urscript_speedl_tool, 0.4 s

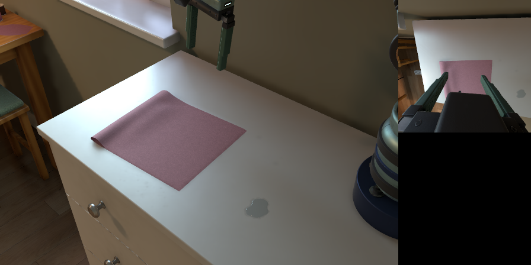R -10 461 822, -12 99 10, 66 16 -73, 80. Camera 1573, -3 63 78, 100 5 0

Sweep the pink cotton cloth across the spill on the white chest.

speedl(in_tool([-0.147, 0.017, 0.094, 0.31, -0.01, -1.78]), a=5)
rq_move(0)
